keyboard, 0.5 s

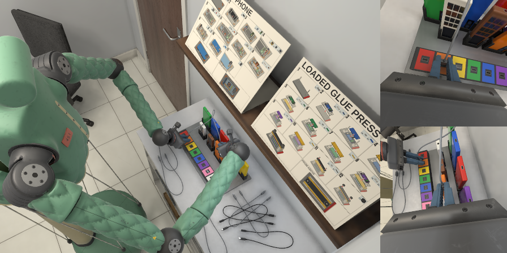R 118 1441 812, -33 73 59, 87 -1 50, 6. L -60 1563 922, 62 70 36, 50 0 -86, 15. Base. Camera 1625, -2 84 54, 100 3 0

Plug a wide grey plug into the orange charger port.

R> d4 r9 s2 i2 j1 x6 L> a1 r9 l1 x15
